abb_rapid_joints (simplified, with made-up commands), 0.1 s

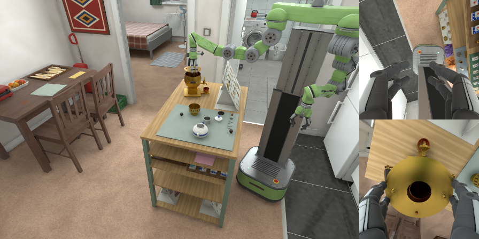R joints 80 36 40 34 126 141 -2, 184 -770 1103, 1 0 -100, 69 73 1, 126, tips 19 -74 146, 18 74 146, -18 75 146, -18 -74 146. L joints -20 -44 22 127 132 133 -118, 237 133 935, 0 0 -100, 0 -100 0, 40, tips 18 28 146, 18 -28 146, -18 -28 146, -18 28 146. Torso joints 846. Base. Camera 1587 211 1794, -63 -51 -58, -62 78 -2
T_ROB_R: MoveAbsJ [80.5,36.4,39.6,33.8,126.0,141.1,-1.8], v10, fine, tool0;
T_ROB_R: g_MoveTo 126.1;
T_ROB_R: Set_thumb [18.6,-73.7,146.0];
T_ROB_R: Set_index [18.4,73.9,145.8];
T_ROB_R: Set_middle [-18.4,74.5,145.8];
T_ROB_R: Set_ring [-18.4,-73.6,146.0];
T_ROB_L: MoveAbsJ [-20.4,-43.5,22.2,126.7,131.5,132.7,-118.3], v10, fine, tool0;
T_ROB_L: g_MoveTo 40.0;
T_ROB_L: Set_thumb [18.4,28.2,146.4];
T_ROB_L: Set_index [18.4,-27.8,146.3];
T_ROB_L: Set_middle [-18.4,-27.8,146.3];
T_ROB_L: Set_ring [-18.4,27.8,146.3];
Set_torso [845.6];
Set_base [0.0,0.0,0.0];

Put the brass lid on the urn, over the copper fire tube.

T_ROB_R: MoveAbsJ [80.3,35.9,40.2,34.1,125.5,141.4,-1.7], v30, fine, tool0;
T_ROB_R: g_MoveTo 116.9;
T_ROB_R: Set_thumb [17.0,-48.7,151.0];
T_ROB_R: Set_index [19.4,33.8,151.8];
T_ROB_R: Set_middle [-17.4,32.4,151.9];
T_ROB_R: Set_ring [-17.4,-29.6,152.0];
T_ROB_L: MoveAbsJ [-20.2,-43.5,22.2,126.7,131.6,132.6,-118.4], v10, fine, tool0;
T_ROB_L: g_MoveTo 39.9;
T_ROB_L: Set_thumb [18.4,28.0,146.3];
T_ROB_L: Set_index [18.4,-27.5,146.3];
T_ROB_L: Set_middle [-18.4,-27.5,146.3];
T_ROB_L: Set_ring [-18.4,27.5,146.3];
Set_base [-0.1,0.0,0.0];
